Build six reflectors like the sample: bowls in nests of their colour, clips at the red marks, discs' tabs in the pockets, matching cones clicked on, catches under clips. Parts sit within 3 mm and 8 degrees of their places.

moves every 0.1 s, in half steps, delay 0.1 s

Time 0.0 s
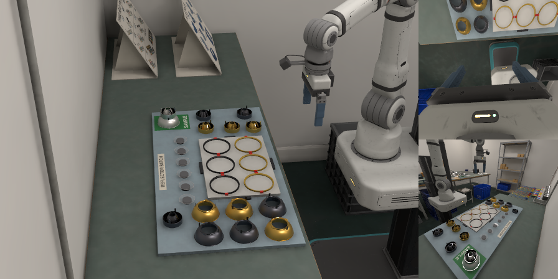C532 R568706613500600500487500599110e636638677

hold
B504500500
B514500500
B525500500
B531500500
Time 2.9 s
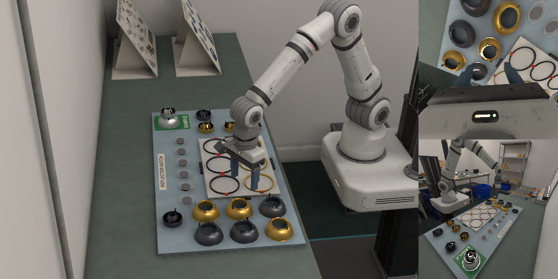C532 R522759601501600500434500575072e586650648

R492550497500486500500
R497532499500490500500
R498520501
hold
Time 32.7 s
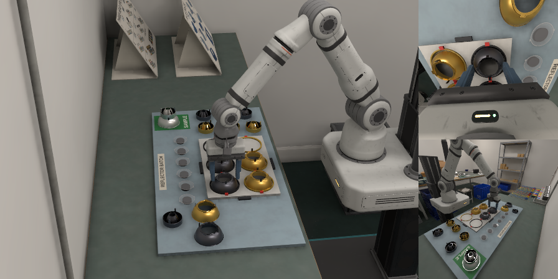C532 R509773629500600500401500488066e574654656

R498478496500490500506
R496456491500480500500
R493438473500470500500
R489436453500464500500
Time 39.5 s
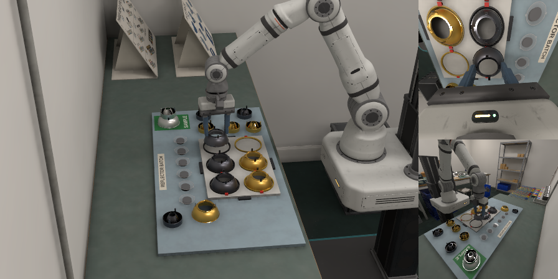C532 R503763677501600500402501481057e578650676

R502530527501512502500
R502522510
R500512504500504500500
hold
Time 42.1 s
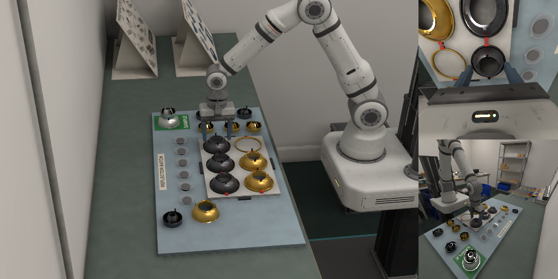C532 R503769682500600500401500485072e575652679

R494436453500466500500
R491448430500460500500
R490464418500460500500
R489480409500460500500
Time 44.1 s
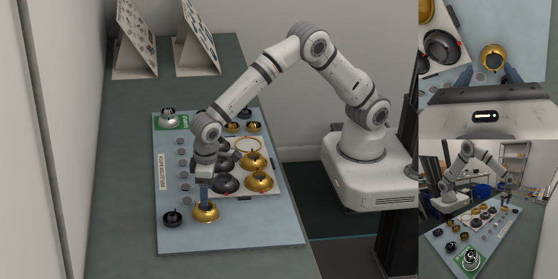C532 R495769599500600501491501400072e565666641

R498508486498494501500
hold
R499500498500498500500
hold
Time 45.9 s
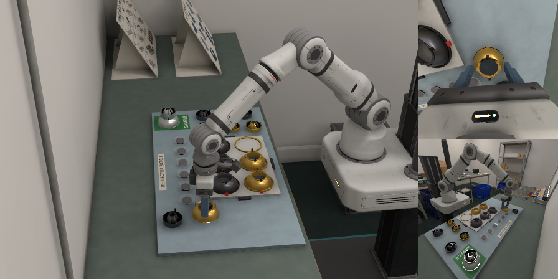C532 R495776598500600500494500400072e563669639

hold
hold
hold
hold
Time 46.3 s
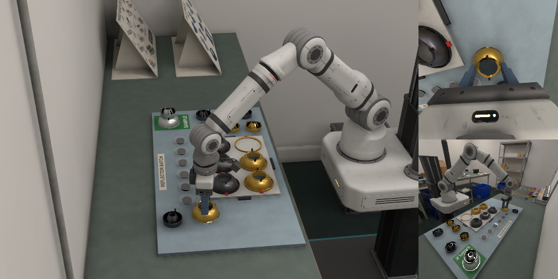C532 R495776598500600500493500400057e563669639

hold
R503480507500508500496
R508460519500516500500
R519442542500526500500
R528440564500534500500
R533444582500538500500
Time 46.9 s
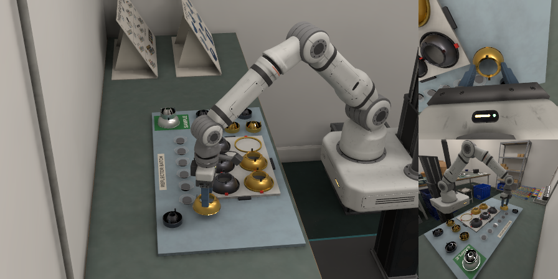C532 R496769602500600500483500401057e566665642

R536454589500540500500
R540464592500540500500
R540470594502540499500
R539476596502538499500
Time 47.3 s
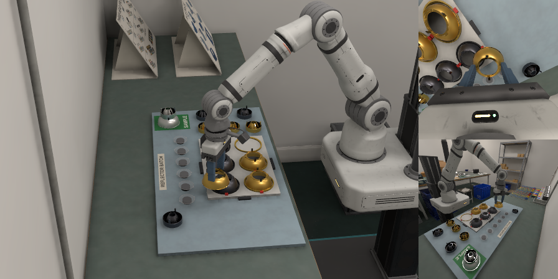C532 R505759621499600499454499411057e579652656

R539482596501538497500
R539486596500540500500
R539488596500540500500
R540492598502538499500
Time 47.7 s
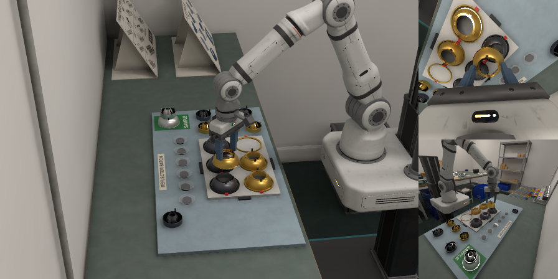C532 R511756639500600499434500425057e586647663

R540496598502538499500
R540502598502540499500
R541506596502540499500
R539514596502538499500
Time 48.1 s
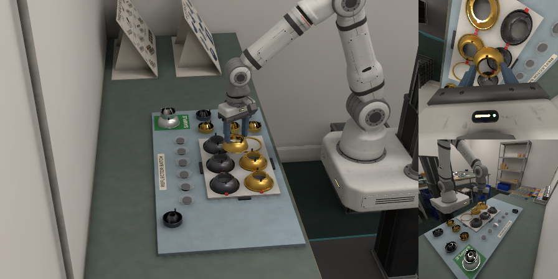C532 R520755661500600500414500449057e596643673

R538522594500538500500
R536534589500538500500
R534544577502536499500
R522548554502530499500
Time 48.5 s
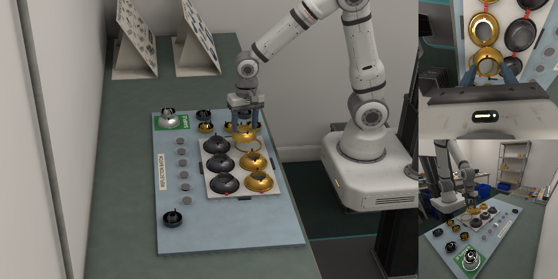C532 R528760680500600499403500474057e598642678

R513542531502522499500
R505532513500514500500
R502520504500508500500
R500510500
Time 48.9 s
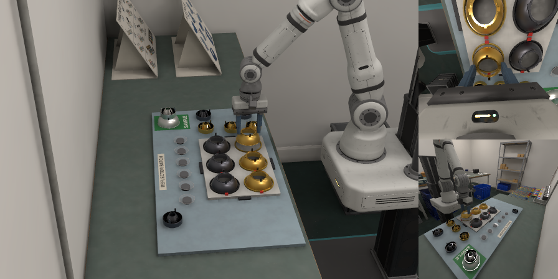C532 R530768686500600500401500488057e595643679

hold
hold
hold
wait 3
R501504502
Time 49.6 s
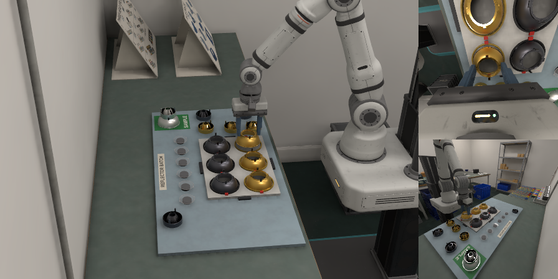C532 R530769686500600500401500489057e594643680

R503510501
R502516499
R500518500
R500514500
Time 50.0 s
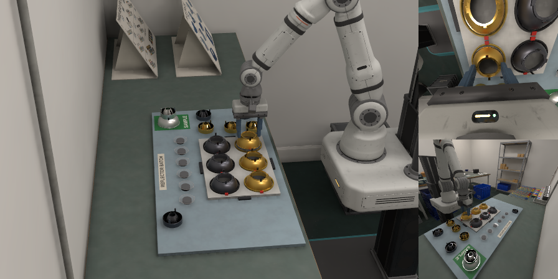C532 R530772686500600500401500489057e592644680

R500510500
hold
R500504500500500500510
R501502502500500500509
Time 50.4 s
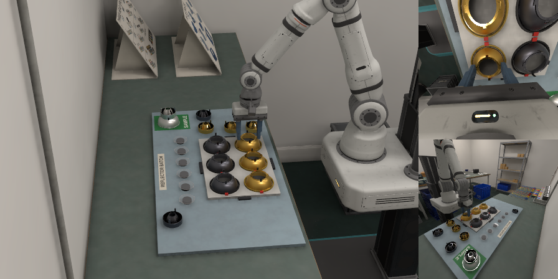C532 R530773685500600500401500489057e591644680

hold
hold
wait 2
R498480501
R490464502500496500500
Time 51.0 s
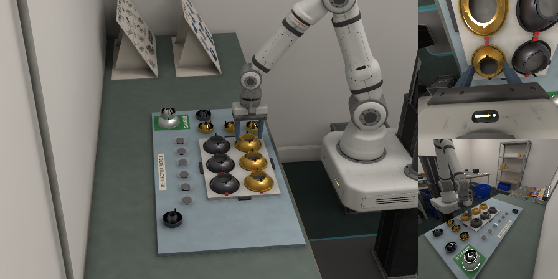C532 R530773686500600500401500489066e590644680

R463458504500488500500
R430470509500480500500
R402486514500474500500
R390498517500472500500
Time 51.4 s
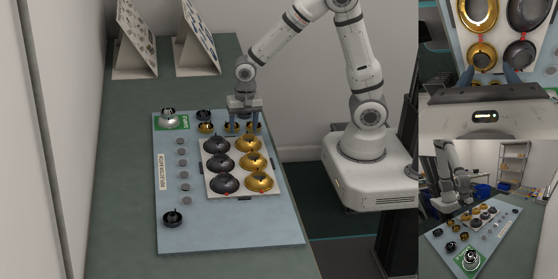C532 R523766686500600500402500482066e591644680

R386508516500472500500
R383514515500472500500
R386520516501472502500
R388522516501470502500
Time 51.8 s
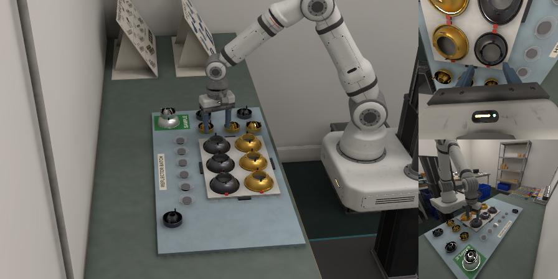C532 R500767689501600500407501463066e574652682

R394526515501472502500
R402530514500474500500
R427528510498480501500
R451522507499486503500
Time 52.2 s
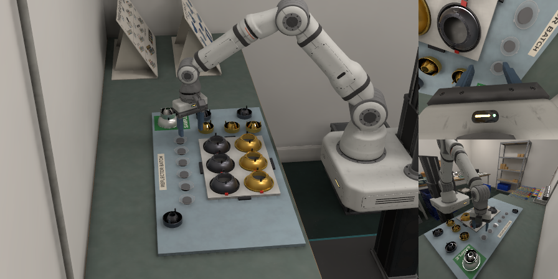C532 R479772692501600500416501445066e557665684

R476514505
R490512502501496502500
hold
R500502500
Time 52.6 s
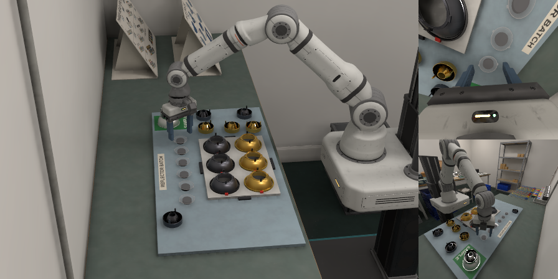C532 R472776693500600500420500439066e551671685

hold
hold
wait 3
R501508502500502500500
R501516502500504500500
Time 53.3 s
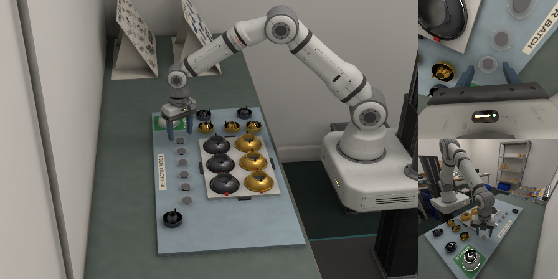C532 R472777693500600500420500439066e551671685

R501520502
R500516500
R500510500
hold
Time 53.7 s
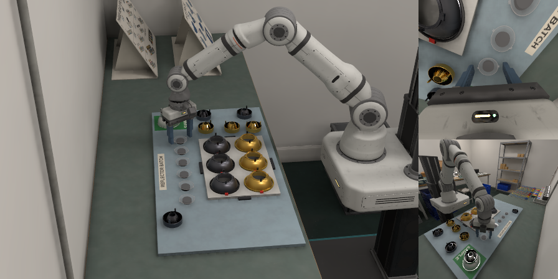C532 R472780694500600500420500441066e550672685

hold
R500500500500500500483
hold
hold
hold
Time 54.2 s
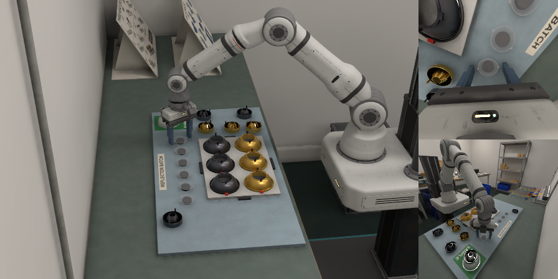C532 R472780694500600500420500441055e550672685

hold
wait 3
R504482500500504500500
R510464498500510500500
R530446490500520500500
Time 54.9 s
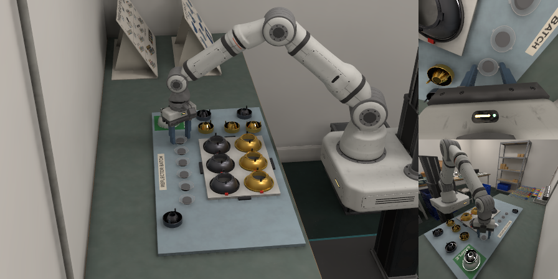C532 R472780694500600500419500441051e550672685

R553444481500530500500
R573448472500534500500
R582458469500534500500
R586472467500536500500
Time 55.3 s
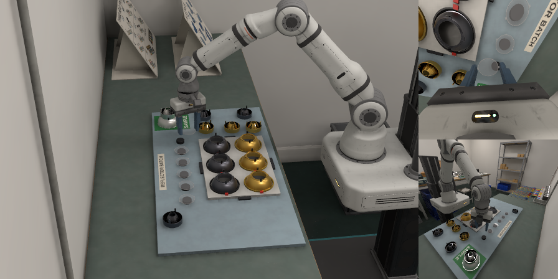C532 R481769690500600500410500457051e560662683

R587484469499536498500
R577504473499532498500
R562520477499526498500
R537528485499518498500
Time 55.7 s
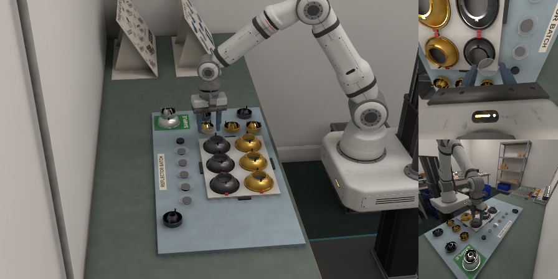C532 R498766684499600500402499480051e573653680

R517526495500512500500
R504522500
R500514500
hold
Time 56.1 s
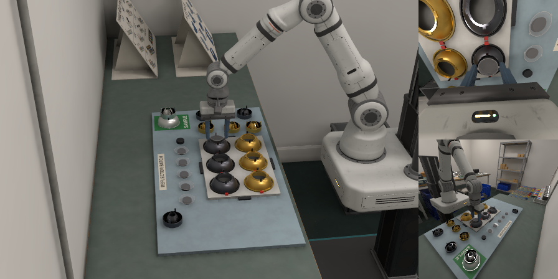C532 R503771683500600500401500490051e574652679

hold
R500500500
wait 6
R500500500500500500507
hold
hold
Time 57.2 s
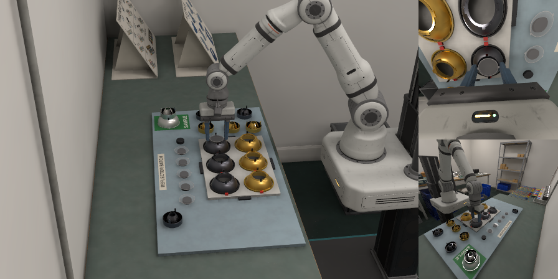C532 R503772682500600500401500489051e573652679

hold
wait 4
R493486499500504500506
R480474498500508500500
R451474492500512500500
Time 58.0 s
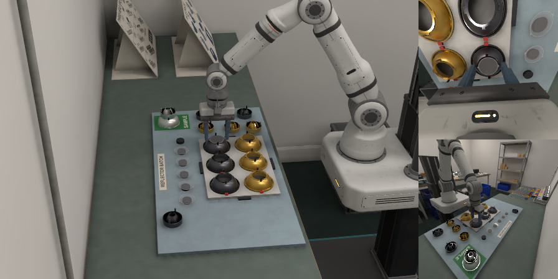C532 R503771682500600500400500490058e573652679

R426486487500516500500
R407504484500520500500
R404518483500520500500
R416528485500518500500
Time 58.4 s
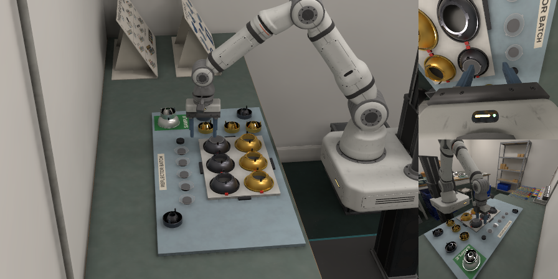C532 R490768680500600500400500501064e566657678

R433532489500516500500
R456528492500512500500
R472522496501508502500
R488514498
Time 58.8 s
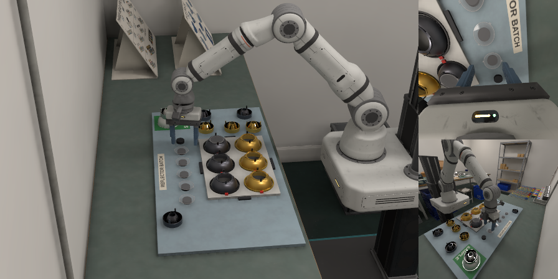C532 R475774677501600500401501513064e553668677

R496510500501502502500
R500506500500502500500
hold
R500498500
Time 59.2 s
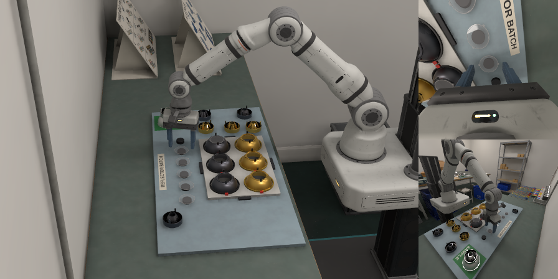C532 R474776677500600500401500515064e553669677

hold
hold
R500500500
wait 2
R500508500
R500518500
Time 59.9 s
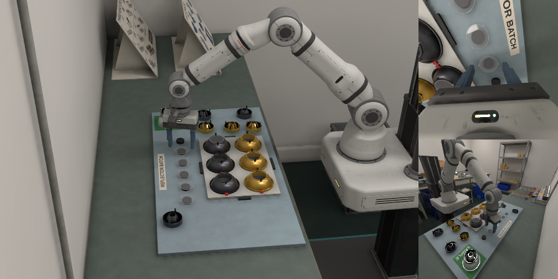C532 R474776677500600500401500515064e552669677

R500522500
R500516500
R500508500
R500504500
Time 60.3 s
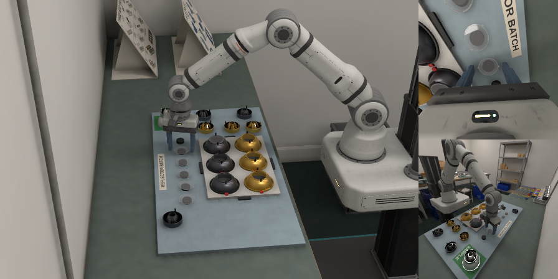C532 R474780677500600500401500515064e551670677

hold
R500500500500500500485
hold
hold
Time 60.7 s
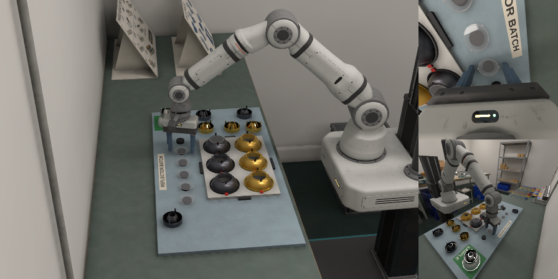C532 R473780677500600500401500515064e551671677

hold
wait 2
R501500502500500500497
hold
hold
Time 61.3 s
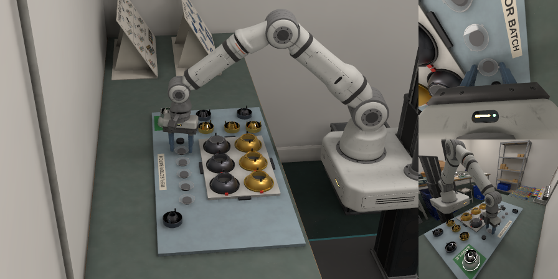C532 R473780677500600500401500515051e551671677

hold
R504482498
R511462500500498500500
R536446505498492501500
R567446510500488500500
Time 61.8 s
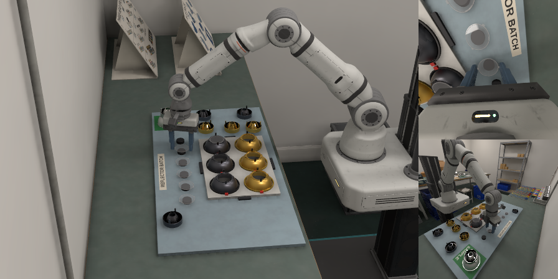C532 R475776677500600500401500514051e555666677

R590456513500488500500
R599468514500488500500
R602480517500488500500
R604484516499486498500
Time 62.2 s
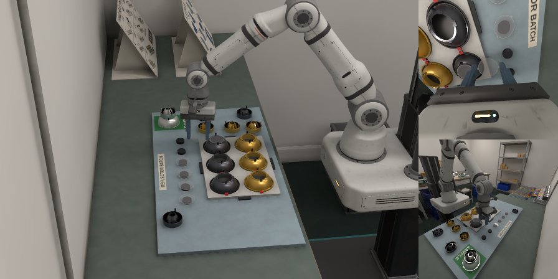C532 R490768680500600500400500506051e567657678

R605490513499486498500
R605494513499488498500
R606498515500488500500
R601502515502488499500
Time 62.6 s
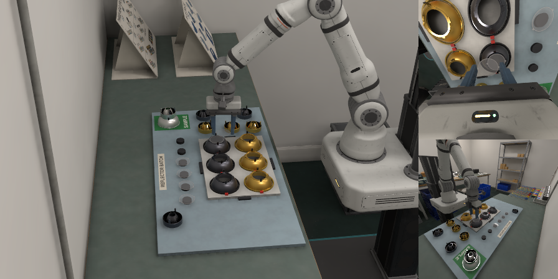C532 R514766683500600500400500496051e586646679

R585506513502488499500
R562512509499492498500
R535520505499496498500
R513524501
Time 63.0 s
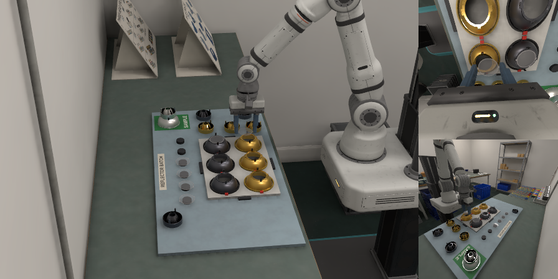C532 R530768686500600500401500489051e594643680

R500522500
R500514500
R500506500
hold
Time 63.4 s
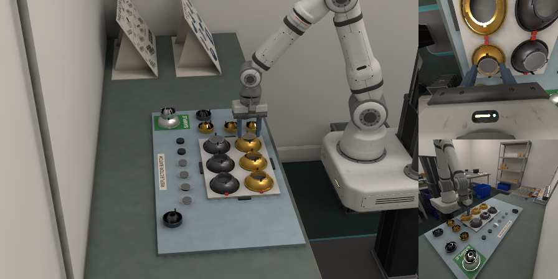C532 R530772686500600500401500489051e592644680

hold
hold
R500500500
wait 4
R501500502
R502500504
R500500500
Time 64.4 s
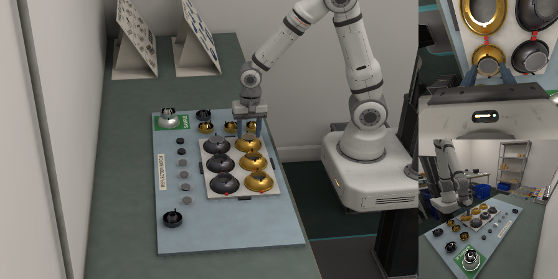C532 R530772686500600500401500489051e591644680

R498500496
hold
R501500497
hold
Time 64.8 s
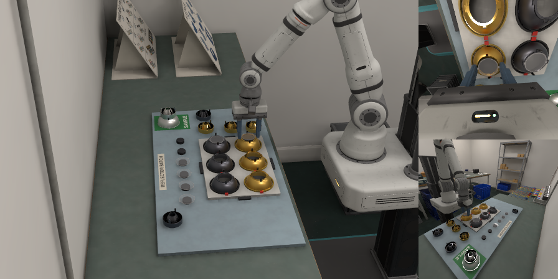C532 R530772686500600500401500489051e591644680

R500500500500500500507
hold
R500500500
hold
